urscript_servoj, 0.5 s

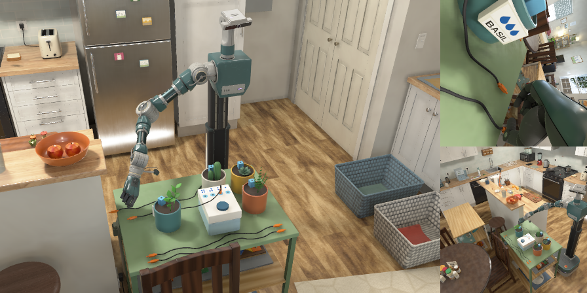R joints 3 60 -9 67 33 -34 -3, 479 -652 47, -4 -50 -87, 100 -7 0, 11, tips 17 28 106, 18 66 108, 6 43 74, -10 41 66, -22 39 59. Torso joints 845. Base. Camera 2091 -749 1374, -80 28 -54, 32 95 2
servoj([0.0610, 1.0386, -0.1621, 1.1711, 0.5842, -0.5895, -0.0518])
rq_move(226)
set_thumb([0.017, 0.028, 0.106])
set_index([0.018, 0.066, 0.108])
set_middle([0.006, 0.043, 0.074])
set_ring([-0.010, 0.041, 0.066])
set_little([-0.022, 0.039, 0.059])
set_torso([0.845])
set_base([0.000, 0.000, 0.0000])

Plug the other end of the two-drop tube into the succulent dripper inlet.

servoj([0.2963, 1.0666, -0.2943, 1.0601, 1.0540, -0.6322, -0.4928])
set_thumb([0.018, 0.028, 0.106])
set_index([0.018, 0.065, 0.108])
set_middle([0.006, 0.043, 0.075])
set_ring([-0.010, 0.041, 0.065])
set_little([-0.021, 0.039, 0.059])
set_base([0.000, 0.000, -0.0001])
